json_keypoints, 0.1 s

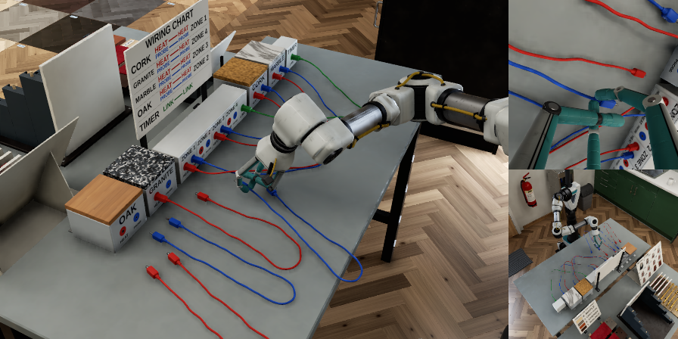R 620 -222 57, 42 -18 -89, 83 -33 46, 23, tips 0 37 173, 8 5 199, -6 5 199. Base. Camera 246 740 936, 28 -73 -62, -93 -36 0
{"arm": {"points": [569.4, -200.6, 164.1, 602.1, -214.5, 47.5, 637.7, -228.9, 67.1], "thumb": [0.0, 37.1, 173.0], "index": [7.8, 4.6, 199.3], "middle": [-6.3, 4.5, 199.3]}, "base": [0.0, 0.0, 0.000]}

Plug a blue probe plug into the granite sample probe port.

{"arm": {"points": [619.8, -188.6, 172.6, 653.8, -198.1, 55.9, 691.0, -207.8, 75.5], "thumb": [0.0, 37.3, 172.2], "index": [-6.6, 2.6, 194.1], "middle": [8.1, 2.5, 194.1]}}
